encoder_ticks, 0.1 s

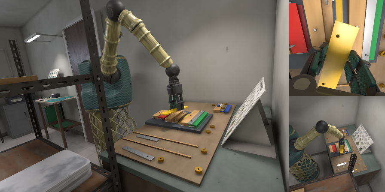R joints 153 33 -12 117 -48 -33 -27, 600 -497 129, 3 -4 -100, 66 -75 5, 50. Torso joints 674. Camera 563 -1425 404, -17 97 -19, 98 15 -12
3789,2423,1914,3380,1506,1671,1737,50,674

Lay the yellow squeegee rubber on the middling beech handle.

3746,2439,2003,3367,1485,1635,1651,40,675
